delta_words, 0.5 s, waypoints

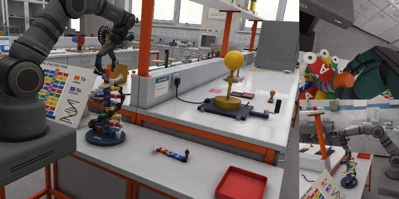R -159 182 1046, 16 98 7, -91 18 -36, 25, tips 12 21 104, 17 58 105, 4 59 106. Base. Camera 487, 2 27 96, 100 -7 0

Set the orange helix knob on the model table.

R right 5 up 46 near 1 cw 17 close 15t501514496i499490497m500493498 B500500500
